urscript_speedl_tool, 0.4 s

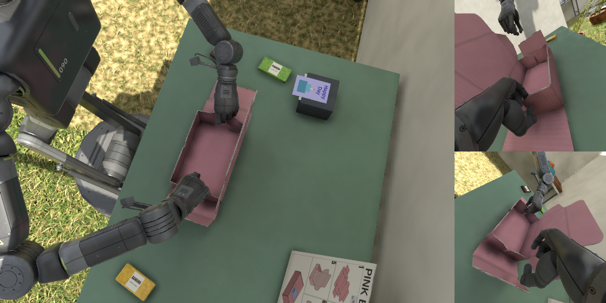R -60 990 209, 19 98 -4, 36 -3 93, 21, tips 16 21 106, 17 72 108, 6 44 74, -10 41 65, -22 39 58. L 7 1115 493, -8 96 -29, -2 28 96, 0, tips 17 -37 105, 19 -51 108, 6 -45 63, -10 -43 56, -22 -42 51. Base. Camera 1153, 3 94 33, 100 -3 0

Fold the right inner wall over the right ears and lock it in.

speedl(in_tool([0.025, -0.143, -0.052, -0.44, 0.43, 0.22]), a=5) # right
rq_move(198) # right
set_thumb([0.000, 0.000, 0.000]) # right
set_index([0.000, 0.000, 0.000]) # right
set_middle([0.000, 0.000, 0.000]) # right
set_ring([0.000, 0.000, 0.002]) # right
set_little([-0.001, 0.000, 0.004]) # right
speedl(in_tool([0.001, -0.001, 0.000, 0.00, 0.00, 0.00]), a=5) # left
rq_move(255) # left
set_thumb([0.000, 0.000, 0.000]) # left
set_index([0.000, 0.000, 0.000]) # left
set_middle([0.000, 0.000, 0.000]) # left
set_ring([0.000, 0.000, 0.000]) # left
set_little([0.000, 0.000, 0.000]) # left
set_base([0.000, 0.000, 0.000])
